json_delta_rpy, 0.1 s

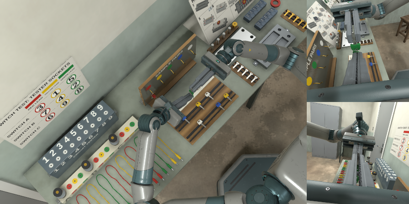R 567 51 354, 0 100 0, 100 0 0, 6. L 566 79 304, -1 -86 -51, -100 1 0, 1. Base. Camera 185 508 1813, 30 -19 -94, -71 -70 -8

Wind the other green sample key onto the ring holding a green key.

{"right": {"grip": 0.00}, "left": {"position": {"x": 0.0, "y": -1.2, "z": -1.9}, "rotation": {"roll": -6.4, "pitch": 0.0, "yaw": 0.0}, "grip": 0.00}}
